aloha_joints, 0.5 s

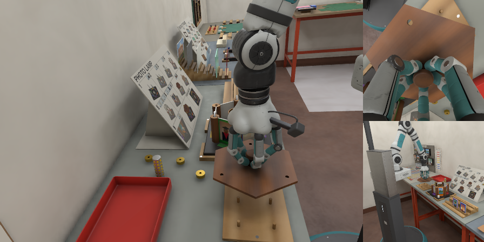R joints 8 21 134 -1 24 20, 425 -50 126, 0 -1 -100, 89 -45 0, 18, tips 0 -17 145, 16 -5 146, 10 13 145, -10 13 145, -16 -6 145. Torso joints 749. Base. Camera 617 399 502, -8 -87 -48, -98 16 -12
[0.133, 0.374, 2.341, -0.023, 0.428, 0.357, 0.11, 0.000, -0.017, 0.145, 0.016, -0.005, 0.146, 0.010, 0.013, 0.145, -0.010, 0.013, 0.145, -0.016, -0.006, 0.145, 0.749, 0.000, 0.000, 0.000]

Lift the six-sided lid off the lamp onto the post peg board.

[0.079, 0.594, 2.292, -0.010, 0.253, 0.399, 0.02, 0.000, -0.004, 0.137, -0.003, 0.001, 0.133, -0.001, -0.001, 0.134, 0.001, -0.002, 0.133, 0.002, 0.000, 0.134, 0.749, 0.000, 0.000, 0.000]
